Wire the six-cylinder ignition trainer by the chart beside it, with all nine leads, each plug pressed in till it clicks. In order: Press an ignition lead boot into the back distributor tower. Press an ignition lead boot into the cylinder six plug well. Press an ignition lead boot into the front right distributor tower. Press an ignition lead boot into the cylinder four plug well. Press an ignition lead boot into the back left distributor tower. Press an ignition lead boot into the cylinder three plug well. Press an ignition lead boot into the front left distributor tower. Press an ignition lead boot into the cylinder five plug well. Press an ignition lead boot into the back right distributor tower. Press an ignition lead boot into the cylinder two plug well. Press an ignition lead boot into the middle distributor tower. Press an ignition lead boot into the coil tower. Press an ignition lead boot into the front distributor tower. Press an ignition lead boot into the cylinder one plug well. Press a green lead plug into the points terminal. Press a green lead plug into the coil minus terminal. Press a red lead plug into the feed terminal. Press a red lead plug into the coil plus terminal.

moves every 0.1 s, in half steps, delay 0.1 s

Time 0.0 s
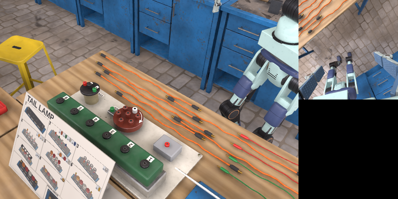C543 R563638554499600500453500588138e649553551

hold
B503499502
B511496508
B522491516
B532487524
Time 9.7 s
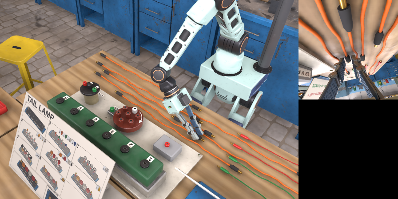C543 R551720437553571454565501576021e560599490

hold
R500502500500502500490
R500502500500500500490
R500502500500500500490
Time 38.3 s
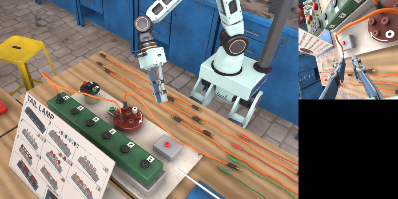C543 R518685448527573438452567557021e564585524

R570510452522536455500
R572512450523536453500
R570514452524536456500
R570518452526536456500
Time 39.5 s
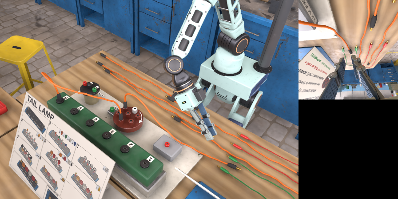C543 R560699418552571453558511581021e562590506

R519534485510512488500
R507516495
hold
hold
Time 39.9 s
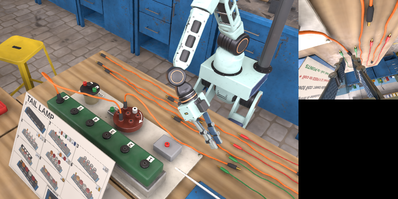C543 R563705415554570454565501576021e559594500

hold
R527516476500490500500
R553532455500478500500
R563542446502474500500
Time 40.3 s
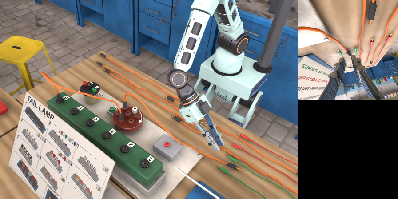C543 R567707412556570457561501580021e558595498

R555542453500476500500
R541542467500482500500
R524542478500490500500
R510530492
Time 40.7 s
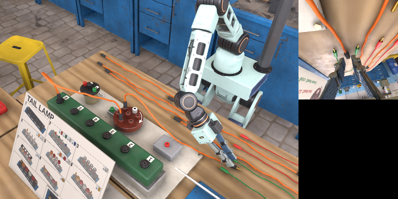C543 R577716403563571467547500588021e555604485

R502520498498500502500
hold
R500502500
hold
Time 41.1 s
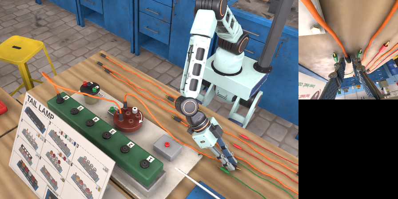C543 R578720403563571467546501589021e553607483

hold
R500502500500500500490
R500502500500500500490
R500502500500500500490
R498502498500502500485
hold
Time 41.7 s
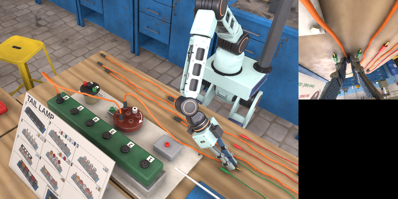C543 R578720403563570467546501589014e553607483

hold
R496482499502500502500
R492444501503500507500
R475416506507498516500
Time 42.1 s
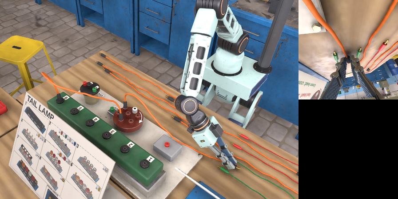C543 R578717402562571467547500588014e554606484

R443410510515498527500
R416420513518498534500
R402432515520500536500
R395444518520500536500
